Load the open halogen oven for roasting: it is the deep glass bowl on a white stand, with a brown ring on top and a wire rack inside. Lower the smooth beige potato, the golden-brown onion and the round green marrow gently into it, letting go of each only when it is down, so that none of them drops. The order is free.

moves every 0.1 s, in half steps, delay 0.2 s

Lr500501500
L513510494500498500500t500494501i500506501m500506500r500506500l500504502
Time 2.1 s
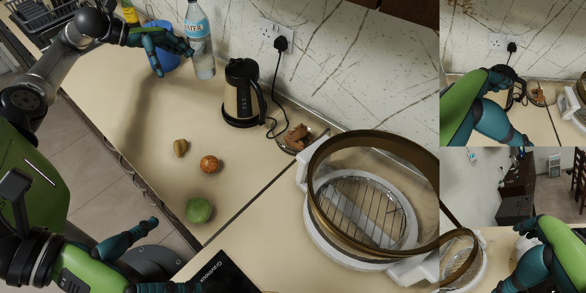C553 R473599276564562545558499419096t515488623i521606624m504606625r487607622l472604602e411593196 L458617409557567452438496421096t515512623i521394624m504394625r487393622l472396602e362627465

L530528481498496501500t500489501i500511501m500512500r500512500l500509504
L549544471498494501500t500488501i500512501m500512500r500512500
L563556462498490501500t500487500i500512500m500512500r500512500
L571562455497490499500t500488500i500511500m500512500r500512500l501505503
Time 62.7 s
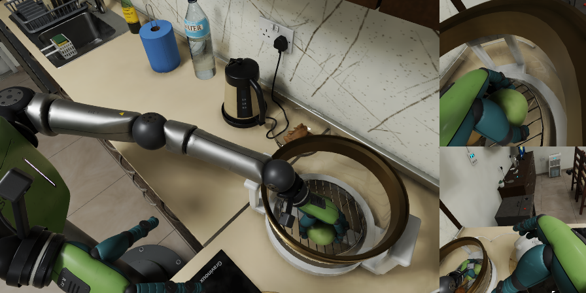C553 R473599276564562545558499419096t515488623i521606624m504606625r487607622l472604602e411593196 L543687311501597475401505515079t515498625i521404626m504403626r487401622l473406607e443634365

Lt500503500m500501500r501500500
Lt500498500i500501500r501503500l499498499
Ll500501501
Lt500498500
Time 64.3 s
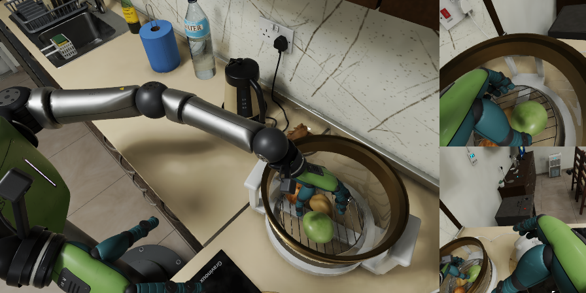C553 R473599276564562545558499419096t515488623i521606624m504606625r487607622l472604602e411593196 L540661322506594467400504493071t515496624i521409626m504410626r488408622l473413610e444623388

L440432560485468499500t500496500i500501500m500501500r500506500l499498498
L431444559485468499500t501485498i500506499m500503499r500505500l499500498
L424458557486468496500t500498500i500503500m500502500l499497498
L421472554485468494500t500493499i500506499m500505499l500501499
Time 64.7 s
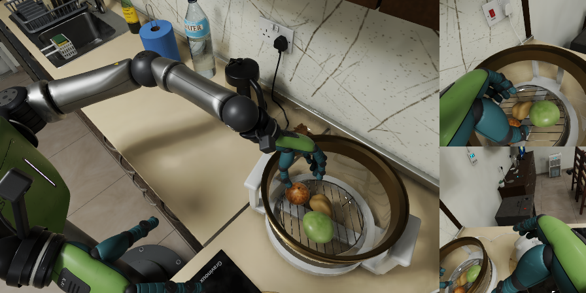C553 R473599276564562545558499419096t515488623i521606624m504606625r487607622l472604602e411593196 L528646335517590460405505469054t515486624i521417626m504417625r488418622l473417610e439616410

L418490551484468495500t499505501i500501500m500502500l500501500e458500576
L417508547482468496500e459508567
L419528542482468496500e461524560
L422548539481470494500e462536551
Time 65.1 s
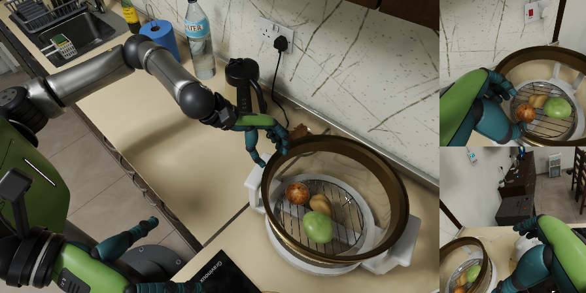C553 R473599276564562545558499419096t515488623i521606624m504606625r487607622l472604602e411593196 L509643348535583455418504443049t515485625i521421625m504421625r488420622l473418609e430617427

L429568533481470494500
L436582524480472492500
L448596514480474490500
L456604507480474490500e483570506
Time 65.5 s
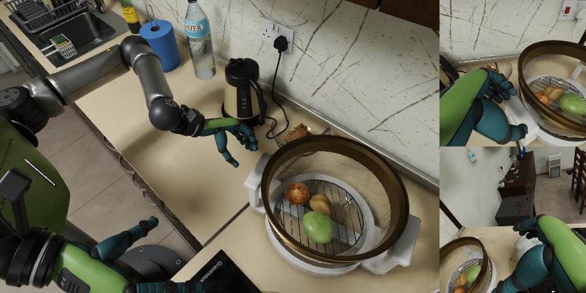C553 R473599276564562545558499419096t515488623i521606624m504606625r487607622l472604602e411593196 L494657354550573453433499426050t515486625i521421625m504421625r488420622l473418609e422627436

L469604496483478487500
L480598486484480484500e488598479
L497580480487486487500e487608468
L512556479492490490500e488590466
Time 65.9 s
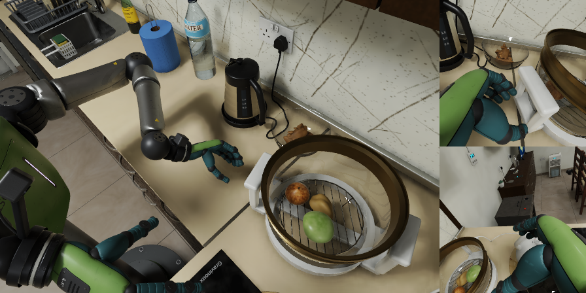C553 R473599276564562545558499419096t515488623i521606624m504606625r487607622l472604602e411593196 L489678353564561454445494417050t515486625i521421625m504421625r488420622l473418609e419645435

L512530485e494550477
Le499516492
hold
hold
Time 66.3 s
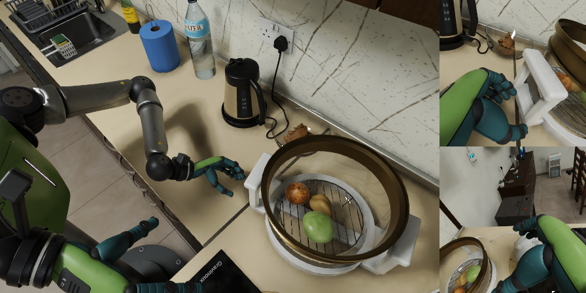C553 R473599276564562545558499419096t515488623i521606624m504606625r487607622l472604602e411593196 L491683351568557454448494415050t515486625i521421625m504421625r488420622l473418609e417657430

L515506489e503516484
L531512479e507530470
L537514477e512524466
L535514478
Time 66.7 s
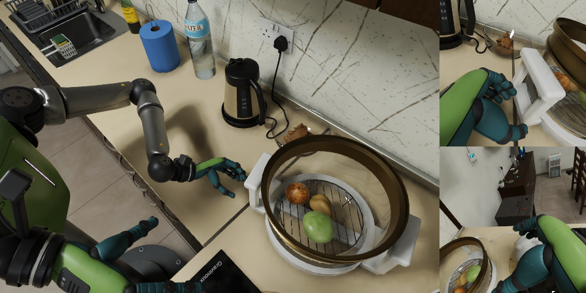C553 R473599276564562545558499419096t515488623i521606624m504606625r487607622l472604602e411593196 L495685347568558454447494415050t515486625i521421625m504421625r488420622l473418609e418660427

L535514478
L535514478t500497500i500503500m500502500r500503500l500502500
L529510480t500495500i500505500m500505500r500505500l500505500
L521506487t500496499i500501500m500501500
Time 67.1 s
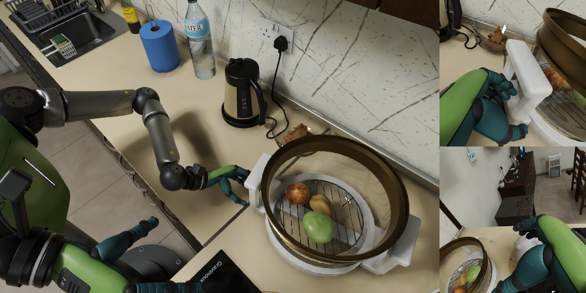C553 R473599276564562545558499419096t515488623i521606624m504606625r487607622l472604602e411593196 L503688342568558454447494415047t515485625i521422625m504422625r488421622l473419609e421663421

L513504494t501487498i500506500m500503500
Lt500498500i500501500m499500500
Lt501492499i500506500m500503500
Lt500505501i500499500m500501500
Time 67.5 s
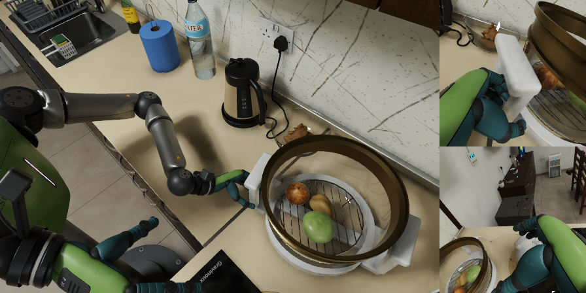C553 R473599276564562545558499419096t515488623i521606624m504606625r487607622l472604602e411593196 L505689341568558454448494415035t515476624i521427625m504425625r488425622l473423609e423663418

Lt500500501i500502500m500502500r500503500l500502500
Lt500498501i500505500m500504500r500506500l500505500
Lt500496500i500505500
Lt500494500i500505500m500504500r500506500l500505500
Lt500495500i500505500m500504500r499506500l500505500
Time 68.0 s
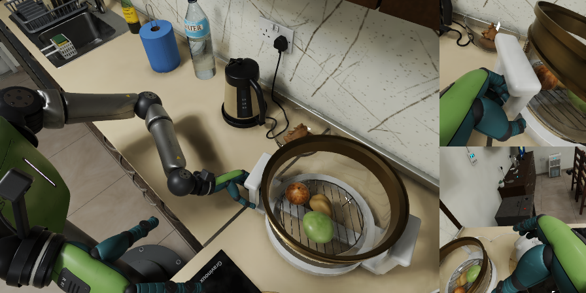C553 R473599276564562545558499419096t515488623i521606624m504606625r487607622l472604602e411593196 L505689341568558454448494415031t515476625i521430625m504428625r488429622l473426609e423663418

Lt500495500i500505500m500504500r499506500l500505500
Lt500495500i500505500m500504500r500506500l500505500
Lt499500499i500505500m500504500r500501499l500505500
Li500500499m500504500l500505500
